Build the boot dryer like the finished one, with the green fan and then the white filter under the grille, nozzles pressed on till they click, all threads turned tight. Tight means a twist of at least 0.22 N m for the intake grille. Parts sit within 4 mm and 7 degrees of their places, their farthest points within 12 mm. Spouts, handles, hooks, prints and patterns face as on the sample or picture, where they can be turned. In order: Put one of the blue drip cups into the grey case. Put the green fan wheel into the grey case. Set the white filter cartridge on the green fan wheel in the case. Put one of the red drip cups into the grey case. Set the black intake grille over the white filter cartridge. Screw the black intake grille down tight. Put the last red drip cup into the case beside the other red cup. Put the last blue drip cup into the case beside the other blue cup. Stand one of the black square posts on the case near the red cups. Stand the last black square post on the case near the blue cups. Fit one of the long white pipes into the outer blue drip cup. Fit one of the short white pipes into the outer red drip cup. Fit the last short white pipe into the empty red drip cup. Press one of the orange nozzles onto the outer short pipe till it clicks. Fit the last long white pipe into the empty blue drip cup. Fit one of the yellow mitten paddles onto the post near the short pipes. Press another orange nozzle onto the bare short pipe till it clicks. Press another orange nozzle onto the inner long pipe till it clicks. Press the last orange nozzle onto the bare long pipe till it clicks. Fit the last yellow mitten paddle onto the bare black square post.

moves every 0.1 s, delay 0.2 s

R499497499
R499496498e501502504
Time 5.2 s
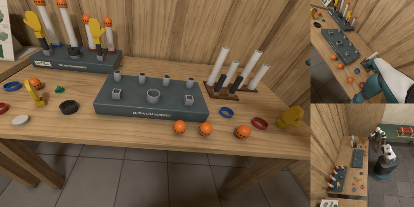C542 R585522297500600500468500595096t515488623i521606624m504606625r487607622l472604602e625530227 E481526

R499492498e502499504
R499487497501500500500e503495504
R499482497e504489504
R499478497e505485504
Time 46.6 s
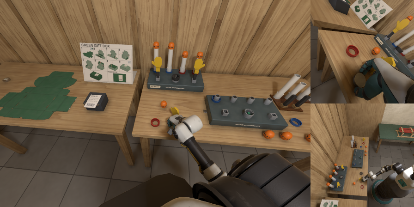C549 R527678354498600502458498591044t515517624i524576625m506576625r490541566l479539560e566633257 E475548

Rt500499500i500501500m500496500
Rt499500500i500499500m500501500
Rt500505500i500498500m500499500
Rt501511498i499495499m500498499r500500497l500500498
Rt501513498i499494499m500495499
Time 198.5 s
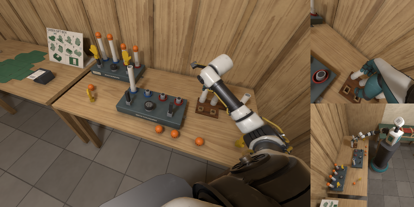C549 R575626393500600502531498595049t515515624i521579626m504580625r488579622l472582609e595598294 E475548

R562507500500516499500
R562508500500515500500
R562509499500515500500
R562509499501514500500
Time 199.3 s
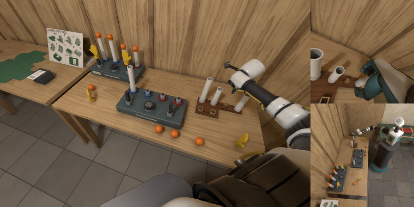C549 R623634394501600502565498576049t515515624i521579626m504580625r488579622l472582609e604585292 E475548

R532508498500507499500
R521506499500505500500
R511503499
R505501498500502499500
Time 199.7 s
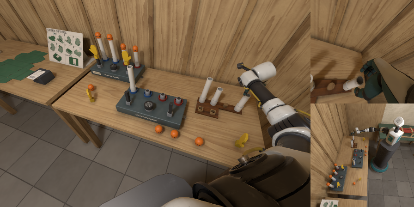C549 R639638393501600501575498566049t515515624i521579626m504580625r488579622l472582609e598589297 E475548

R500499498
hold
hold
hold
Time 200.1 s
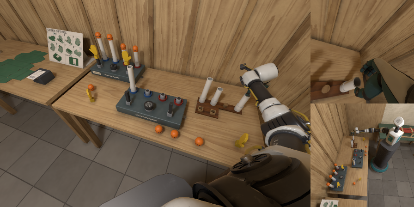C549 R642639394502600501576498565049t515515624i521579626m504580625r488579622l472582609e597590298 E475548

hold
hold
R498498498
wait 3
R496509497
R495522497
R496536497
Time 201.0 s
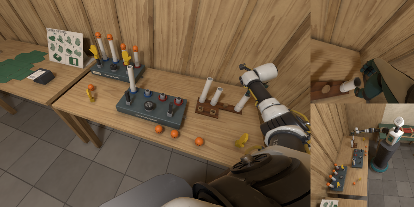C549 R641639394502600501576498565049t515515624i521579626m504580625r488579622l472582609e597590298 E475548

R498540498
R498539499
R498533499
R498524499
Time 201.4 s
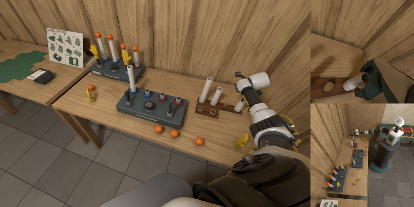C549 R641654393501600501576498565049t515515624i521579626m504580625r488579622l472582609e589597302 E475548

R498517498
R498508497
hold
hold
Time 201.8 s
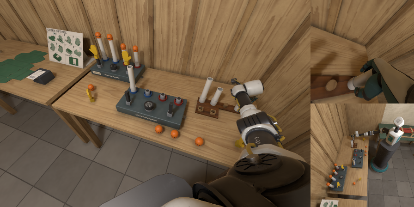C549 R641663394501600501576498565049t515515624i521579626m504580625r488579622l472582609e583598306 E475548

hold
hold
hold
R498497497
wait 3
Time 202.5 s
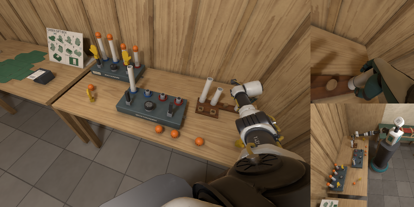C549 R641663393502600501576498565049t515515624i521579626m504580625r488579622l472582609e583599306 E475548

Rt500505500i500495500m500495500r500495500l500495500
hold
Rt500505500i500495500r500495500l500495500
Rt500504500i500494500m500495500r500495500l500495500
Rt500504500i500494500r500495500l501495500
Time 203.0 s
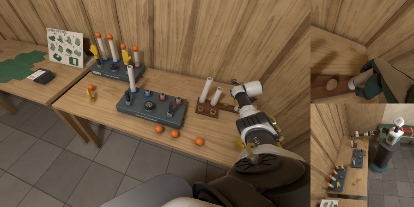C549 R641663393502600501576498565041t515519624i521575626m504575625r488575622l472577609e583599306 E475548

Rt500504500i500494500m500496500r500495500l501495500
Rt500504500i500494500m500496500r500495500l500495500
Rt500504500i500494500m500496500r500494500l500495500
Rt500499500i500499500m500496501r500494500l500495500
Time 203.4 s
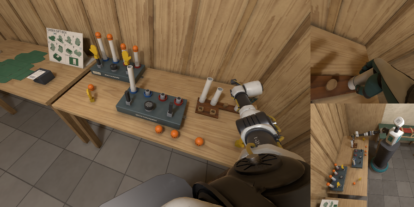C549 R641663393502600501576498565031t515523624i521568626m504571625r488569622l473571609e583599306 E475548

R498497497m500495500r500494500l500495500
Rt500503499i500496499m500500499l500495500
Rt501514497i500491498m500499499
Rt501522495i500488497m500498499
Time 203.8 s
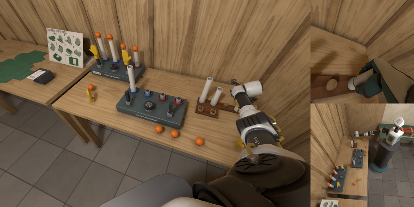C549 R641663393502600501576498565030t515521625i521567626m504566626r488562622l472565609e583599306 E475548

Rt502521495m500496499
R499489497i499487496m500495498
R499476497t503519495m500494498r500499500
R498462497t503520495i499486496
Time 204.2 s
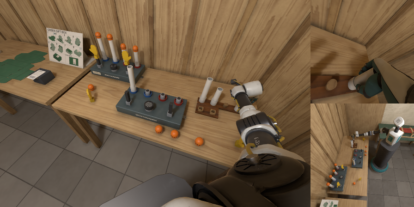C549 R641663393502600501576498565027t514525624i522566626m504568625r488561622l472562609e584599305 E475548

R494455496500501500500
R484455494500502500500t503523493i499485495m501493497
R469460492500503500500t503525492i499483495
R455467489500503501500
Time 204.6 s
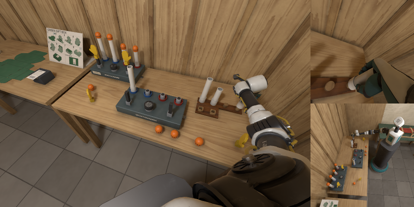C549 R640650393502600501577498564026t515525624i522566626m504568625r488560622l472562609e594595297 E475548

R446475487t503525492m500492498
R442481486i498483494
R439486486500499500500
R438488488500496500500
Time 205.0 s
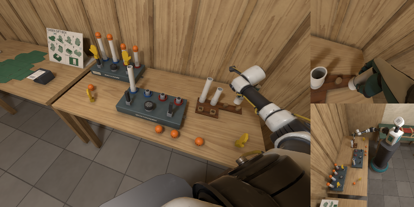C549 R623639389502600502579497562026t515526624i522566626m504568625r488560622l472562609e604588290 E475548

R437490492500493501500
R437492495499489501500
R436494500499486501500
R437495503500483500500
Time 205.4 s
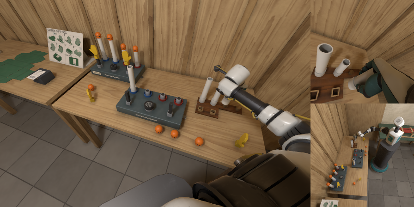C549 R600635385502600502575497566026t515526624i521566626m504568625r488560622l472562609e602593289 E475548

R440497507500480500500
R445498509500479500500
R450498511500478500500
R454498512500478500500
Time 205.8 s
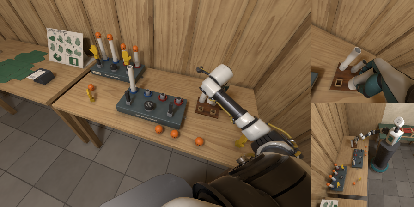C549 R578634387502600502558498581026t515526624i521566626m504568625r488560622l472562609e587609292 E475548

R458499512500478500500
R460500511500479501500
R462500510500478501500
R463501510500478500500
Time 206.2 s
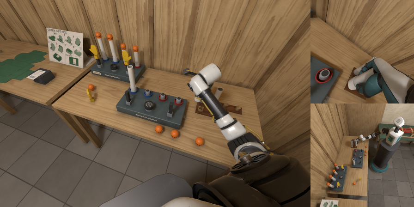C549 R561634391501600502533498594026t515526624i521566626m504568625r488560622l472562609e575615295 E475548

R464501510501478500500
R465501508501479500500
R468501506501481500500
R473501504500483500500
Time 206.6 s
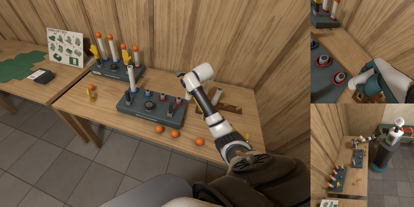C549 R547635395500600502505498600026t515526624i521566626m504568625r488560622l472562609e566618298 E475548

R481501502500488500500
R488500501500492500500
R493499499
R497498499500498501500
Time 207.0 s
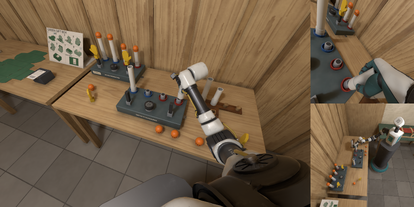C549 R538636397500600502484498599026t515526624i521566626m504568625r488560622l472562609e561618300 E475548

hold
R500498499
hold
hold
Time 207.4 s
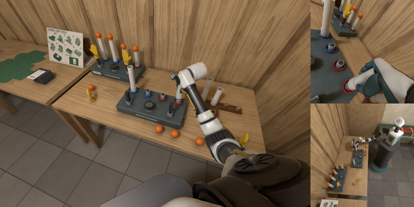C549 R537636397499600502482498598026t515526624i521566626m504568625r488560622l472562609e560618301 E475548

hold
hold
hold
R500499500
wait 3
R500502499
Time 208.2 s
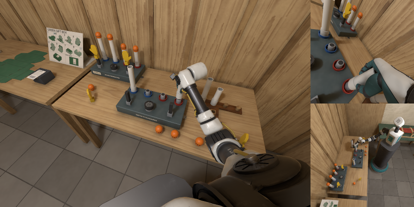C549 R537637398499600502482498598026t515526624i521566626m504568625r488560622l472562609e560618301 E475548

R501506499
R501509499
R500507499
R499506499
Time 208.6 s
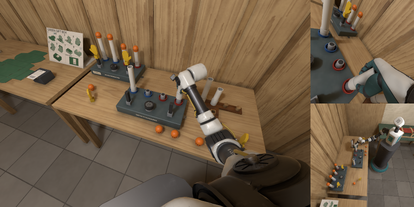C549 R537639398499600502482498598026t515526624i521566626m504568625r488560622l472562609e561619300 E475548

R499506499
hold
R500501498
R500501498500500499500m501491496
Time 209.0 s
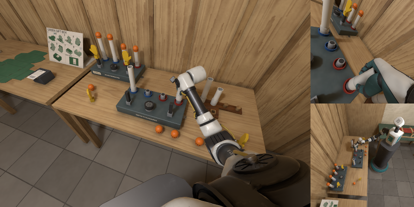C549 R537641398499600502482498598026t515526624i521566626m504568625r488560622l472562609e560619300 E475548

hold
hold
hold
R500507499
R500514498
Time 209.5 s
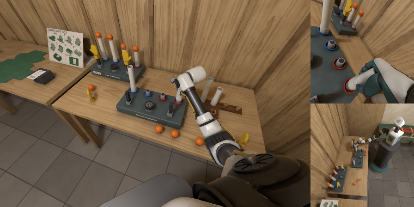C549 R538641398500600502482498598026t515525624i521566626m504567625r488560622l472562609e560619300 E475548

R500519498
R500522498
R500523498
R500523498
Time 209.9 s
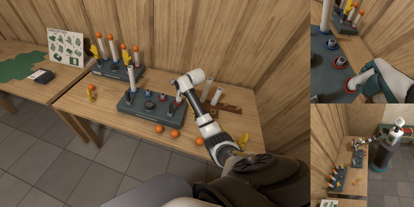C548 R538646399500600503482497598026t515525624i521565626m504567625r488560622l472562609e560620299 E475548

R500517499
hold
R500508498m500493498
hold
